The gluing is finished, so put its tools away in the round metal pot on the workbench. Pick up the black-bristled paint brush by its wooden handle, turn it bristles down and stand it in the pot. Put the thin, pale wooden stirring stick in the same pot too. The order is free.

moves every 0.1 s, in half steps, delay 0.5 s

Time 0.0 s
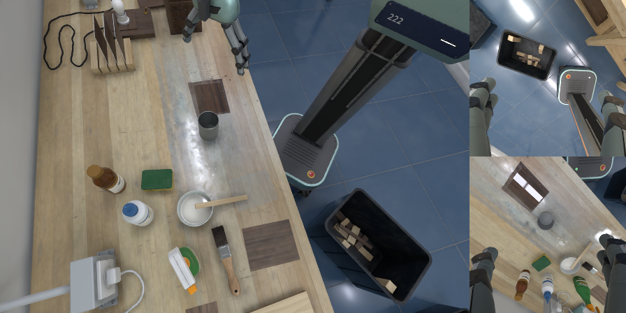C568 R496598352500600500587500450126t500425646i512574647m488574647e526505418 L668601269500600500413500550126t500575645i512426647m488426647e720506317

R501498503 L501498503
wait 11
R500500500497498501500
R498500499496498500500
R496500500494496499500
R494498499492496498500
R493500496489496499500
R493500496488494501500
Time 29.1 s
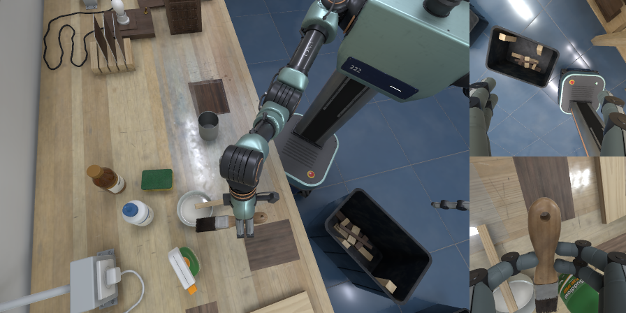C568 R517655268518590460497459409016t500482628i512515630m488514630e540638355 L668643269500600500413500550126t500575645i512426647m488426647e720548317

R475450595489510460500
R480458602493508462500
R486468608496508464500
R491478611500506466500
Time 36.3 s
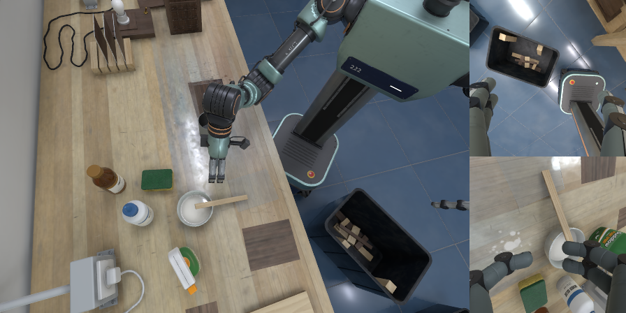C568 R502664299492590458507458410033t500474629i512524630m488524631e537661377 L668643269500600500413500550126t500575645i512426647m488426647e720548317

R533514477524490510500
R519508490517492507500
R508502497508496502500
hold
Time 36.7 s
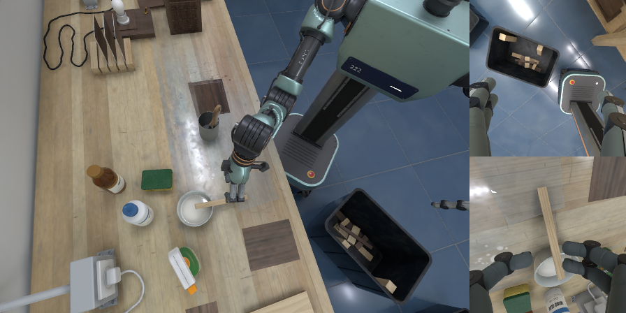C568 R512669289481595474520478405033t500474629i512524630m488524631e555659362 L668643269500600500413500550126t500575645i512426647m488426647e720548317

R498498504500500500500
hold
R499500502
R498508504499498502500t500503499i500498499m500498499
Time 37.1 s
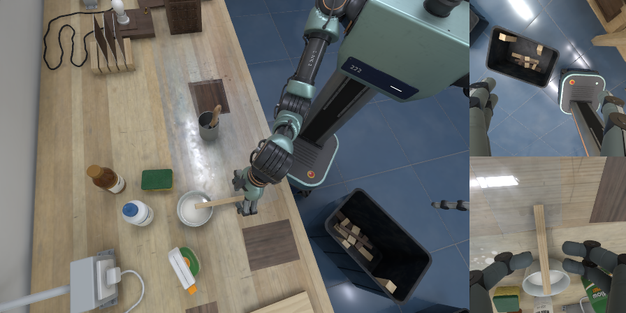C568 R518672286477596486526492404033t500474629i512524630m488524631e561655356 L668643269500600500413500550126t500575645i512426647m488426647e720548317

R494518506498498504500t500501500i500500501m500499500
R492528507497498505500t500503499i500498499m500498499
R490532506497498505500t500504499i500496499m500496499
R488540505498498504500t500506498i500495498m500495498
R486542501t500499501i500501501m500501501
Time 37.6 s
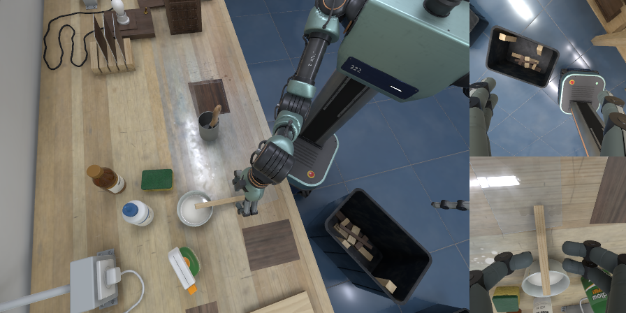C568 R517672286477596486527492404032t500474629i512524630m488524631e562655356 L668643269500600500413500550126t500575645i512426647m488426647e720548317

R488538501499500502500m500502501
R491524500
R496512500
R499506502500500500500
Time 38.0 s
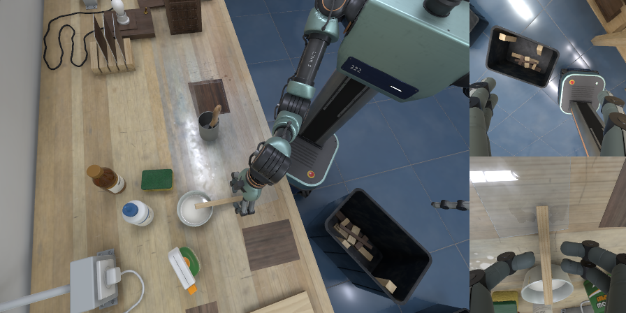C568 R515679286474595484529492405025t500479628i512521629m488521629e563660359 L668643269500600500413500550126t500575645i512426647m488426647e720548317

R499502502
hold
hold
hold
